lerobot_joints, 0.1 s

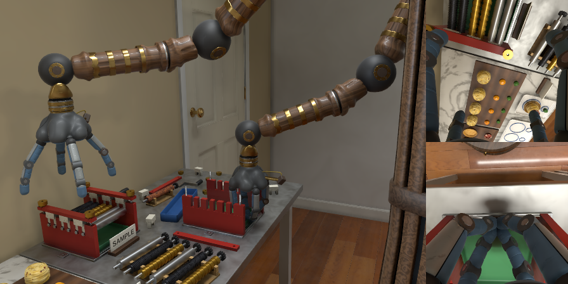R joints -69 21 19 52 -8 -72 -18, 392 243 791, 1 -2 -100, 32 95 -1, 2, tips 0 -11 177, 10 -1 177, -1 11 177, -11 0 178. L joints 13 48 78 70 -47 -85 9, 501 760 1006, 0 0 -100, 0 -100 0, 195, tips 0 110 179, 110 0 179, 0 -110 179, -110 0 179. Torso joints 670. Base. Camera -462 944 1309, 81 -54 -23, -56 -83 -3
{"right_j1.pos": -68.9, "right_j2.pos": 21.0, "right_j3.pos": 19.1, "right_j4.pos": 51.5, "right_j5.pos": -8.4, "right_j6.pos": -71.8, "right_j7.pos": -17.8, "right_grip.pos": 1, "right_thumb_x.pos": 0.0, "right_thumb_y.pos": -11.1, "right_thumb_z.pos": 177.2, "right_index_x.pos": 10.4, "right_index_y.pos": -0.8, "right_index_z.pos": 177.2, "right_middle_x.pos": -0.8, "right_middle_y.pos": 10.6, "right_middle_z.pos": 177.2, "right_ring_x.pos": -11.2, "right_ring_y.pos": 0.4, "right_ring_z.pos": 177.7, "left_j1.pos": 13.3, "left_j2.pos": 48.3, "left_j3.pos": 78.4, "left_j4.pos": 69.9, "left_j5.pos": -47.2, "left_j6.pos": -84.9, "left_j7.pos": 9.3, "left_grip.pos": 100, "left_thumb_x.pos": 0.0, "left_thumb_y.pos": 109.7, "left_thumb_z.pos": 178.8, "left_index_x.pos": 109.8, "left_index_y.pos": 0.0, "left_index_z.pos": 178.8, "left_middle_x.pos": 0.0, "left_middle_y.pos": -109.8, "left_middle_z.pos": 178.8, "left_ring_x.pos": -109.8, "left_ring_y.pos": 0.0, "left_ring_z.pos": 178.8, "t1.pos": 669.9, "forward.pos": 0.0, "left.pos": 0.0, "turn_left.pos": 0.0}

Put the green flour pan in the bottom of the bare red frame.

{"right_j1.pos": -69.0, "right_j2.pos": 21.5, "right_j3.pos": 18.9, "right_j4.pos": 50.6, "right_j5.pos": -8.8, "right_j6.pos": -71.7, "right_j7.pos": -17.3, "right_grip.pos": 0, "right_thumb_x.pos": -2.0, "right_thumb_y.pos": 9.1, "right_thumb_z.pos": 163.2, "right_index_x.pos": -18.9, "right_index_y.pos": 7.8, "right_index_z.pos": 155.4, "right_middle_x.pos": 5.4, "right_middle_y.pos": -19.8, "right_middle_z.pos": 154.5, "right_ring_x.pos": 19.8, "right_ring_y.pos": -8.6, "right_ring_z.pos": 154.7, "left_j1.pos": 13.3, "left_j2.pos": 48.3, "left_j3.pos": 78.3, "left_j4.pos": 69.9, "left_j5.pos": -47.2, "left_j6.pos": -85.0, "left_j7.pos": 9.3, "left_grip.pos": 100, "left_thumb_x.pos": 0.0, "left_thumb_y.pos": 109.7, "left_thumb_z.pos": 178.8, "left_index_x.pos": 109.8, "left_index_y.pos": 0.0, "left_index_z.pos": 178.8, "left_middle_x.pos": 0.0, "left_middle_y.pos": -109.8, "left_middle_z.pos": 178.8, "left_ring_x.pos": -109.8, "left_ring_y.pos": 0.0, "left_ring_z.pos": 178.8, "t1.pos": 669.7, "forward.pos": 0.0, "left.pos": 0.0, "turn_left.pos": 0.0}
